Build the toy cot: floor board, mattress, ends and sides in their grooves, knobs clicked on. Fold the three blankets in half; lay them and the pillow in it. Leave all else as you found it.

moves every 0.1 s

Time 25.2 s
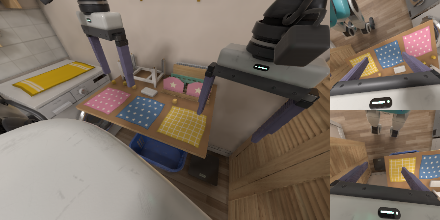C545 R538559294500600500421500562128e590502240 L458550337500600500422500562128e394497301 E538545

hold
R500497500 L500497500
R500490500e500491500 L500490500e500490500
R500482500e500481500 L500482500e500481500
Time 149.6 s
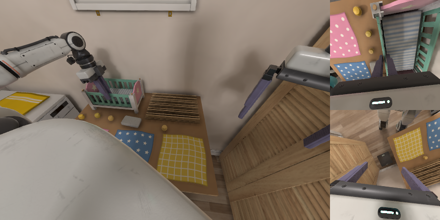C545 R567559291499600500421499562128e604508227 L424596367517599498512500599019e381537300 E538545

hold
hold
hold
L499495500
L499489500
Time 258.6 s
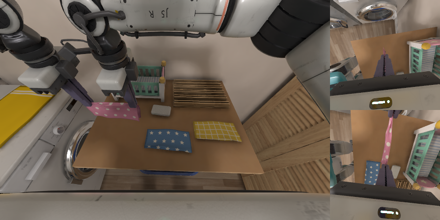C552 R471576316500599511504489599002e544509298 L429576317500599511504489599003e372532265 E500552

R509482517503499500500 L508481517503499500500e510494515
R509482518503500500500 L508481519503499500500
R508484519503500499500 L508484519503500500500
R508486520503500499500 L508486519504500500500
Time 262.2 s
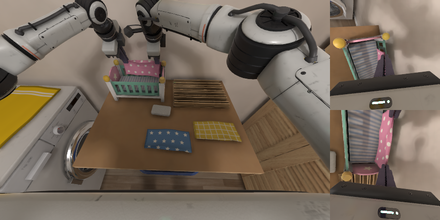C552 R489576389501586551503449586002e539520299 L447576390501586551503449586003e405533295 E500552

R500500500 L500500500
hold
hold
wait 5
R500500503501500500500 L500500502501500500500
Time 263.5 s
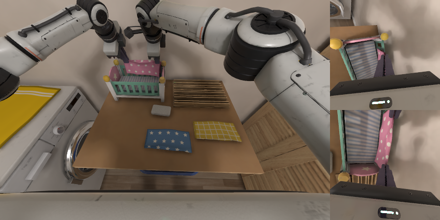C552 R489576391502585553502447585002e538522299 L447577392501585553503447584003e405534295 E500552

R500512497499500500500 L500511496498499500500
R500513494497500500500 L500513494497500500500
R500512494496500501500 L499513494497500500500
R500512494496500500500 L499513494497500500500
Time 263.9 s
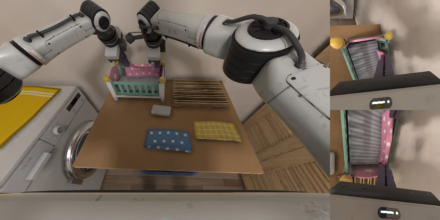C552 R489582389501587550502450587002e539524300 L447582390501586550502450586003e405536295 E500552

R501513494496500500500 L500513494496500500500
R500513494496500500500 L500512494496500500500
R500512493496500500500 L500512493496500500500
R499511492496500500500 L499512492495500500500
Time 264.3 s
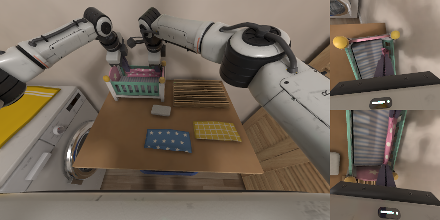C552 R489587386501590545502455589002e538526300 L447587387501589545502455589003e405538295 E500552

R500511491496500500500 L499511491495500500500
R500511491495500500500 L500510491495500501500
R500510490495500500500 L500510490495500501500e500497500
R500510489495500500500 L500510489495500500500e499498500
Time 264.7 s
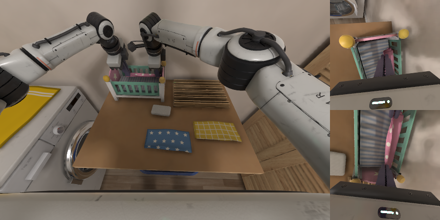C552 R489592382501592538502462592002e538528300 L447592383501592538502462592003e405538295 E500552

R500509489495500500500 L499508489495500500500
R500507488494501500500 L499508489494500500500
R500507487494500500500 L500507488494500500500
R500507487494500500500 L500506487494500500500
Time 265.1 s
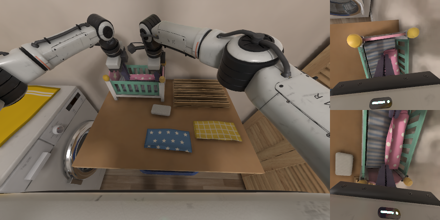C552 R488594378501595532503468595002e538529300 L447594379501595531502469595003e405538295 E500552

R500506487494500500500 L499506487494500501500
R499505488494500500500 L499505488494500501500
R500504490495500500500 L500504489495500500500
R500503492497500500500 L500503492497500500500
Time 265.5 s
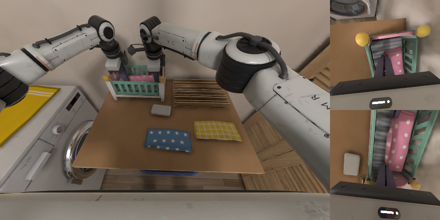C552 R488597372501597523503477597002e537530300 L447597373500597523503477597003e405539295 E500552

R500502494498500500500 L500502495498500500500
L500501498498500500500
L500500499
hold
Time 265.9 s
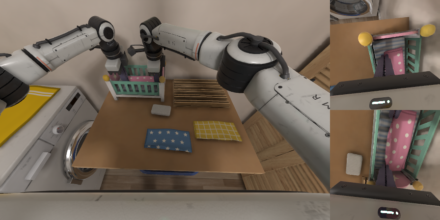C552 R488597370501598521503479598002e538530300 L447598371500598520503480598003e406539295 E500552

hold
R500500500499500500512 L499500500500500500511
R500500499499500500516 L499500500500500500515
R500500499499500500500 L500500500499500500500
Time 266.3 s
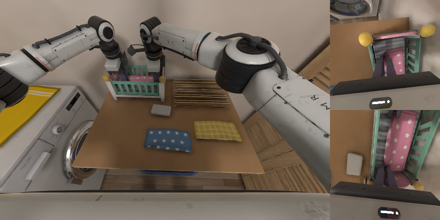C552 R488598370501598520503480598017e537530300 L447597371500598520503480598018e405539295 E500552

R501500499499500500500 L500500499
R500500498498500500500 L501500499498500500500
L500500499
R499500499499500500500 L500500499499500500500
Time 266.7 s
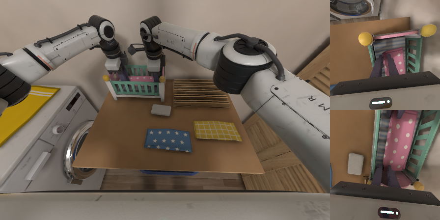C552 R488597370501598518503482598018e536530300 L447597371500598518502482598018e407538296 E500552

R500500500499500500500 L500499499
R500497500 L500496499499500500500
R500493499 L500493500
R500487499499500500500 L500488500
